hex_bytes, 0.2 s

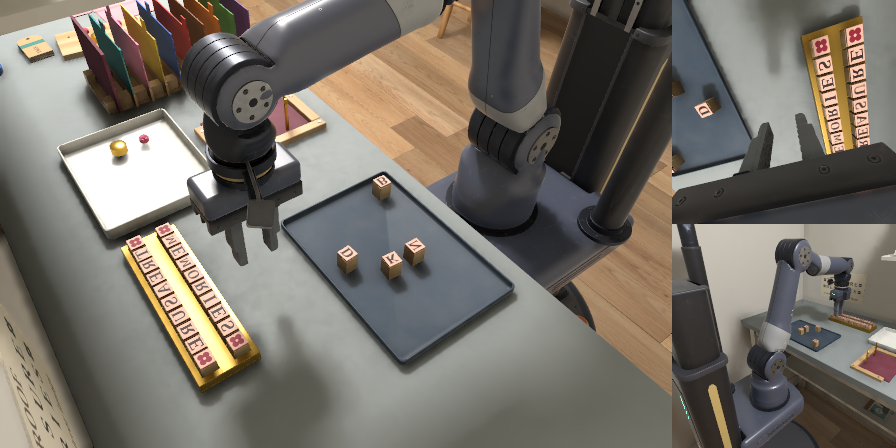R -93 507 431, 0 100 -1, -82 -1 -57, 30. Base. Camera 1390, 0 74 68, 100 0 0

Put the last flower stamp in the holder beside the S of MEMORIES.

63264B74A800800800B9E800800800
